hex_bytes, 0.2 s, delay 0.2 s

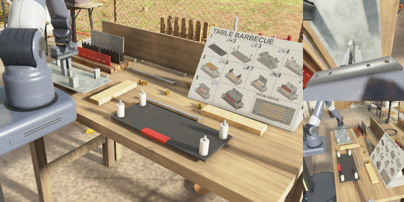R -360 528 1318, 0 100 0, -59 0 -80, 12. Base. Camera 582, 1 45 89, 100 -2 0

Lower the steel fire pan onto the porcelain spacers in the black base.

A0382C7527FB7FC811FEF800800800
